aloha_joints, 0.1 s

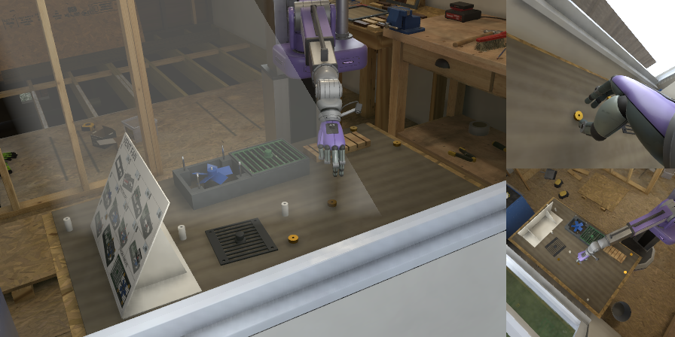R joints 17 84 166 -2 -41 2, 796 -211 113, 10 -3 -99, 94 -31 10, 33, tips 15 24 122, 24 71 123, 6 72 123, -8 31 78, -18 32 70. Torso joints 691. Base. Camera 2057 -758 870, -85 20 -48, 27 96 -7
[0.291, 1.463, 0.166, -0.027, -0.715, 0.040, 0.35, 0.015, 0.024, 0.122, 0.024, 0.071, 0.123, 0.006, 0.072, 0.123, -0.008, 0.031, 0.078, -0.018, 0.032, 0.070, 0.691, 0.000, 0.000, 0.000]

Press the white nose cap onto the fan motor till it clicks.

[0.214, 1.464, 0.183, -0.041, -0.705, 0.065, 0.35, 0.015, 0.024, 0.122, 0.024, 0.072, 0.123, 0.006, 0.072, 0.123, -0.008, 0.031, 0.078, -0.018, 0.032, 0.070, 0.691, 0.000, 0.000, 0.000]
